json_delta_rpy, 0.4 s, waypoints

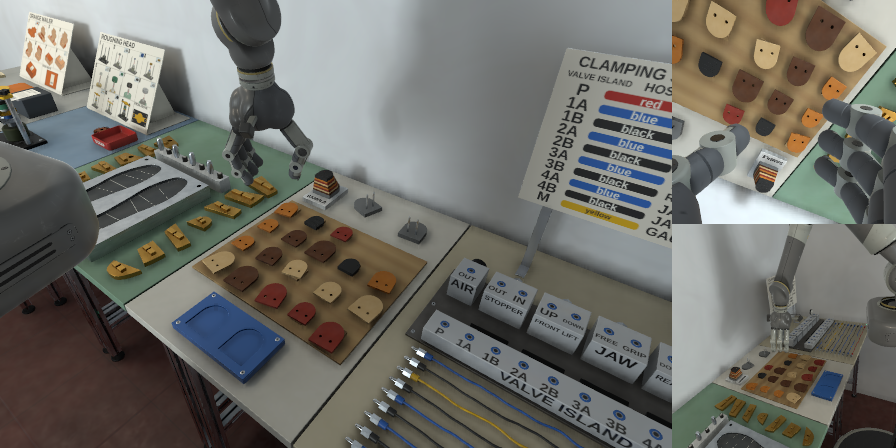R 547 -20 1046, 12 1 -99, -26 96 -2, 63, tips 0 -44 176, 30 42 178, 0 42 178, -30 42 178. Base. Camera -42 -445 1451, 72 35 -60, 44 -90 1

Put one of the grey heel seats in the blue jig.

{"arm": {"position": {"x": 119.7, "y": -47.2, "z": -65.0}, "rotation": {"roll": -3.6, "pitch": -1.8, "yaw": 23.3}, "grip": 0.42, "thumb": {"thumb_x": 0.0, "thumb_y": -0.5, "thumb_z": 0.1}, "index": {"index_x": 0.0, "index_y": 0.3, "index_z": 0.1}, "middle": {"middle_x": 0.0, "middle_y": 0.3, "middle_z": 0.0}, "ring": {"ring_x": 0.0, "ring_y": 0.3, "ring_z": 0.0}}}
